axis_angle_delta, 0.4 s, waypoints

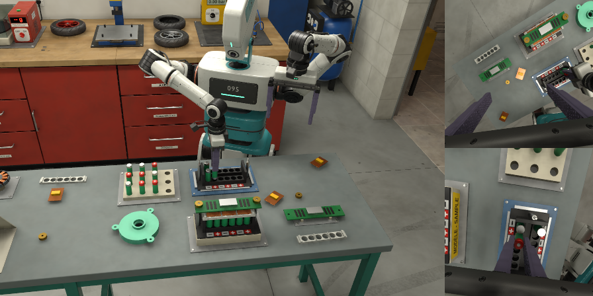R 400 -7 101, 0 0 -100, -93 -37 0, 20. L 437 251 395, 0 0 -100, 0 -100 0, 128. Base. Camera 1633 279 1094, -80 -17 -58, -23 97 4

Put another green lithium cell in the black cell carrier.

right position: 0.0 -0.1 -0.2; rotation: 0.51 0.32 0.80 0.7; gripper: 1.2
left position: 0.1 -0.1 0.0
base: 0.0 0.0 0.0
